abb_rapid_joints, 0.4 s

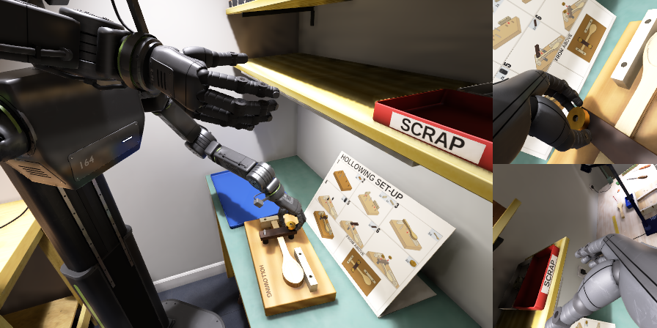R joints 143 40 -120 134 -133 69 22, 515 -79 646, 74 65 -16, 59 -75 -30, 81, tips 13 -10 103, 18 89 104, 3 90 105, -11 90 102, -24 88 86. L joints 7 33 -26 96 11 -57 37, 492 249 102, -2 -1 -100, -100 -9 2, 31, tips 12 -17 104, 20 -61 105, 5 -61 105, -8 -34 49, -19 -34 44. Torso joints 920. Base. Camera 619 -371 703, -34 80 -49, 93 35 -8
T_ROB_R: MoveAbsJ [142.6,40.2,-120.2,133.8,-133.4,68.8,22.2], vmax, fine, tool0;
T_ROB_R: g_MoveTo 80.6;
T_ROB_R: Set_thumb [12.5,-10.4,103.3];
T_ROB_R: Set_index [17.8,89.0,104.3];
T_ROB_R: Set_middle [3.3,89.6,105.3];
T_ROB_R: Set_ring [-10.6,89.9,102.2];
T_ROB_R: Set_little [-23.6,87.9,85.8];
T_ROB_L: MoveAbsJ [6.7,32.6,-26.5,95.9,11.3,-56.8,37.2], vmax, fine, tool0;
T_ROB_L: g_MoveTo 31.1;
T_ROB_L: Set_thumb [12.0,-17.5,104.2];
T_ROB_L: Set_index [20.1,-61.4,105.2];
T_ROB_L: Set_middle [5.3,-60.9,105.1];
T_ROB_L: Set_ring [-8.2,-33.8,48.5];
T_ROB_L: Set_little [-18.6,-33.6,43.8];
Set_torso [920.2];
Set_base [0.0,0.0,0.0];

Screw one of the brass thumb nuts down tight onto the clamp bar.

T_ROB_R: MoveAbsJ [142.6,40.0,-120.2,133.8,-133.4,68.9,22.3], vmax, fine, tool0;
T_ROB_L: MoveAbsJ [5.8,18.2,-20.1,94.5,-13.0,-74.4,61.2], vmax, fine, tool0;
T_ROB_L: g_MoveTo 31.5;
T_ROB_L: Set_thumb [12.1,-16.9,104.3];
T_ROB_L: Set_index [20.1,-61.2,105.2];
T_ROB_L: Set_middle [5.3,-61.9,105.1];
T_ROB_L: Set_ring [-8.2,-33.7,51.9];
T_ROB_L: Set_little [-18.0,-33.3,48.7];
Set_base [-0.1,-0.1,0.0];
